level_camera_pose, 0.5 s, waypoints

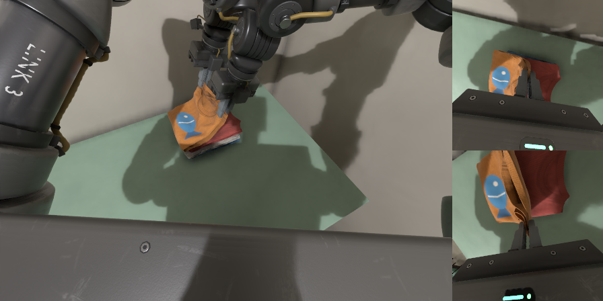R -9 365 349, -32 95 -3, 85 30 44, 8. L -76 365 477, -33 94 -3, 84 31 44, 4. Base. Camera 529, 0 86 51, 100 0 0
R498591337468595497585530544008 L481591369467594497584531544004 B500500500

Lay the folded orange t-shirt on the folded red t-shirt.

R503602340467594497584531544005 L486602372467594496584531544000
